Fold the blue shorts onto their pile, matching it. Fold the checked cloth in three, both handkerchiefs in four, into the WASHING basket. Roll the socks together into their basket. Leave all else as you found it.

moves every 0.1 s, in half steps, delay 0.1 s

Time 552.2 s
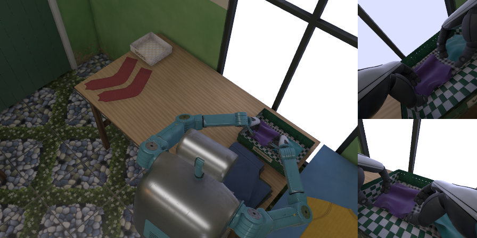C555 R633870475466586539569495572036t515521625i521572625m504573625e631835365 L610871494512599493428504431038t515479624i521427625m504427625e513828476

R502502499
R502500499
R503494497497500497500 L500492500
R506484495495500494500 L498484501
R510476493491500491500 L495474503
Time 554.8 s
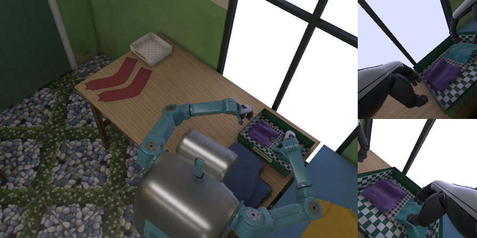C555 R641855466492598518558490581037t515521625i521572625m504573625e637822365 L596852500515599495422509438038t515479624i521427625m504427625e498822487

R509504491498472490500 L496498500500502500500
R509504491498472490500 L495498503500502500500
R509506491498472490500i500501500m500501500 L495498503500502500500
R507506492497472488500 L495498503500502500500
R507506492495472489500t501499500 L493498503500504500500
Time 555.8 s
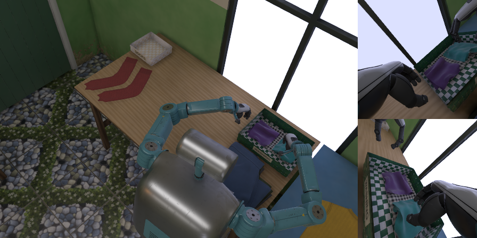C555 R646858461504599512508488599039t515520625i521573625m504574625e639820360 L593851501515599494419509442038t515479624i521427625m504427625e494822488

R507510492497472488500i500501500m500501500 L491500504500502500500
R507510492497472488500 L492500506
R507510492498472490500 L492500506498502501500
R506510493498472492500 L492500506500504500500
R507514492498470492500 L490500507500506500500
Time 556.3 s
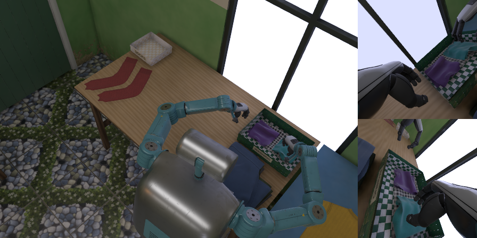C555 R648861459510599512481490598040t515520625i521574625m504574625e639820360 L590851503515599493418508443038t515479624i521427625m504427625e492822489

R507516492498470492500e499498507 L488502508500506500500
R507518492499470494500e499498507 L489502509500506500500
R507518492497470495500 L489502509500506500500
R505520491497470495500 L487504510500506500500
R504520494499472494500 L487504510500506500500
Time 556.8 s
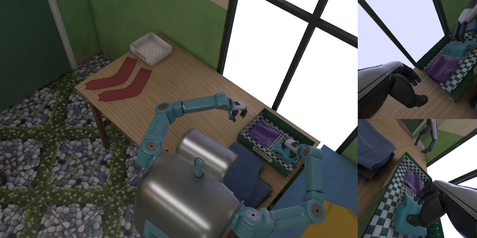C555 R650865457513598513455494589040t515520625i521574625m504574625e638821363 L587852505514599493415509448038t515479624i521427625m504427625e488822489

R503522497499472494500 L486504509500506500500
R503524497498482496500 L488504508500506500500
R502524499499492498500 L490506507
R500524500 L491504509500504500500
R500524500 L491504509500504500500
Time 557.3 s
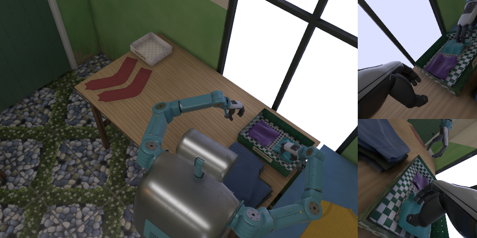C555 R651871457514598515440496580040t515520625i521574625m504574625e636824366 L584853507514599492413509452038t515479624i521427625m504427625e485823490

R500524500 L492504506500504500500
R500524500 L494504505500504500500
R500520500 L495502504
R500514500 L495502503500502500500
L496500502
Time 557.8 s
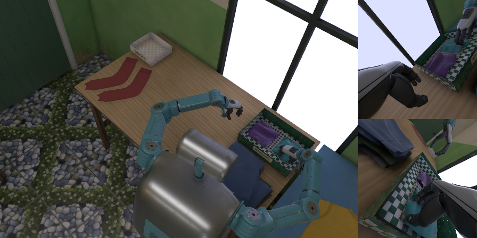C555 R651877457514598515440496580040t515520625i521574625m504574625e635826366 L582854508514599492411509455038t515479624i521427625m504427625e484823490

hold
hold
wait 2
R500492500
R500482500
R500472500
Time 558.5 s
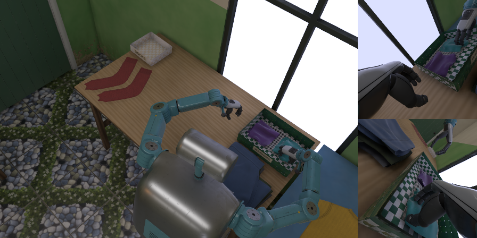C555 R651877456514598515440496580040t515520625i521574625m504574625e636825366 L582854509514599492411509455038t515479624i521427625m504427625e483823490

R500468500t500499500
R501466502501500497500
R498468505t500497500i500502500m500502500
R493472519504500494500i500503500m500503500
R486474537506502489500i500502500m500502500
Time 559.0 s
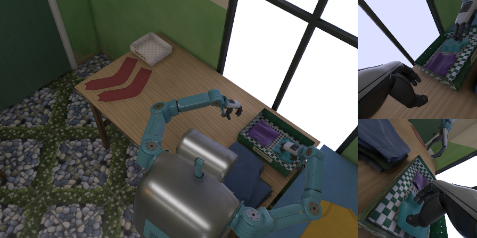C555 R650869457515598516440496580041t515519625i521575625m504575625e637823365 L582854509514599492411509455038t515479624i521427625m504427625e483823490

R478478557508502488500t500497500i500503500m500503500
R474480572508502488500t500498500i500502500e487486548
R472484579509502487500t500496500i500504500m500504500e482484557 Le499492503
R472488577509500485500t500498500i500502500m500502500
R474496572508500488500t500496500i500504500m500504500
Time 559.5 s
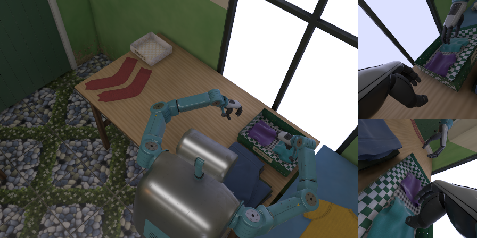C555 R645863473526594522441498581049t515515625i521579625m504579626e634820375 L582854509514599492411509455038t515479624i521427625m504427625e483822490

R476504568508500490500t500498500i500502500m500502500
R476510566507500492500t500496500i500504500m500504500
R474514567508500494500t500498500i500502500m500502500
R475518565510500493500t500496500i500503500m500503500
R478520557509500491500
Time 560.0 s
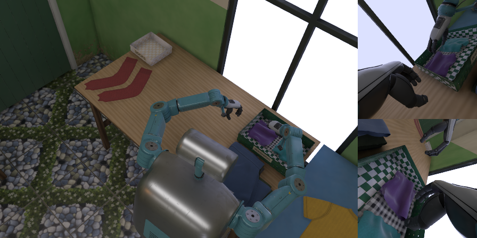C555 R638865493534590529441497580058t515511625i521584625m504584625e622820394 L582854509514599492411509455038t515479624i521427625m504427625e483822490

R483520541507500492500t500497500i500503500m500503500
R489520525506500495500
R496522511505500496500
R499522503
R500524500
